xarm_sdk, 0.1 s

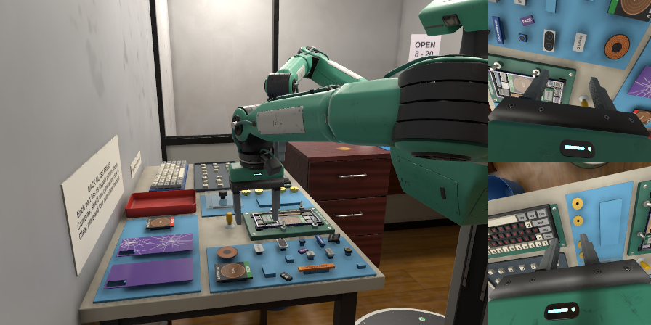R 459 -236 117, 0 0 -100, -2 100 0, 36. L 579 65 62, -3 -3 -100, 100 2 -3, 70. Base. Camera 692 735 377, -12 -95 -27, -99 13 -1
right.set_servo_cartesian([458.7, -235.5, 117.3, 179.8, 0.0, -178.8])
right.set_gripper_position(278)
left.set_servo_cartesian([578.9, 65.0, 61.6, -178.5, 1.6, 91.4])
left.set_gripper_position(544)
base.move(0.0, 0.0, 0.0)

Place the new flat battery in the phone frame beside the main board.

right.set_servo_cartesian([458.9, -235.6, 117.3, 179.9, 0.0, -178.8])
left.set_servo_cartesian([600.7, 109.9, 61.4, -178.9, 0.9, 91.4])
base.move(0.1, 0.0, 0.0)
